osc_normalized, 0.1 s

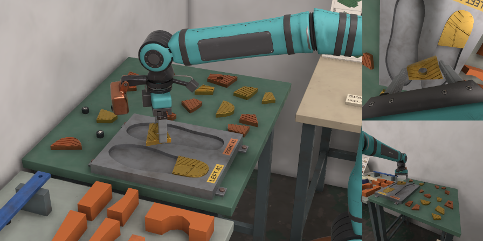R 586 141 86, 0 0 -100, -58 81 0, 81. Camera -86 1304 930, 40 -76 -52, -89 -46 -1

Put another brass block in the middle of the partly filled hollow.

[-0.052, 0.075, -0.016, -0.002, 0.000, -0.150, -0.30]
